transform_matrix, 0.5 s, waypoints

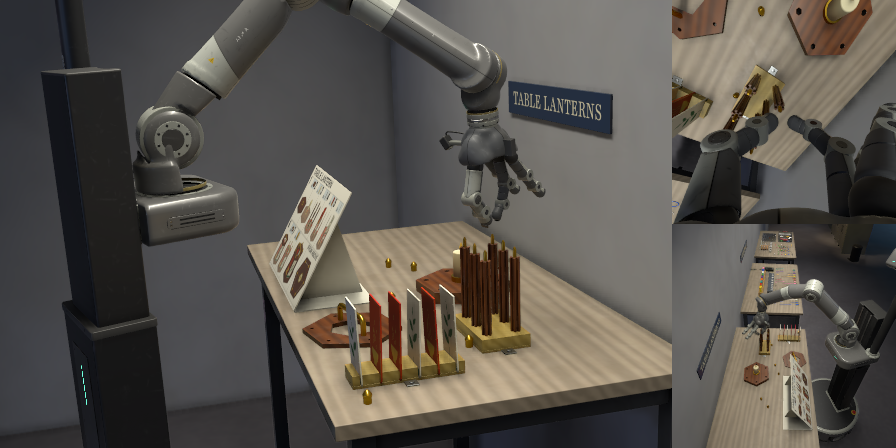R 580 -329 233, 12 3 -99, 97 22 12, 12, tips 0 -20 175, 30 121 160, 0 15 176, -30 121 160. Base. Camera -483 -1592 614, 48 85 -23, 86 -50 -6
matrix: -0.226 0.967 0.117 0.580 0.974 0.224 0.030 -0.329 0.003 0.121 -0.993 0.233; gripper: 0.012; thumb: 0.000 -0.020 0.175; index: 0.030 0.121 0.160; middle: 0.000 0.015 0.176; ring: -0.030 0.121 0.160
base: 0.000 0.000 0.000

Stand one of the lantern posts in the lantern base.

matrix: -0.228 0.967 0.115 0.580 0.974 0.226 0.028 -0.329 0.001 0.119 -0.993 0.222; gripper: 0.018; thumb: 0.000 -0.022 0.176; index: 0.030 0.125 0.156; middle: 0.000 0.020 0.178; ring: -0.030 0.125 0.156
base: 0.000 0.000 -0.001
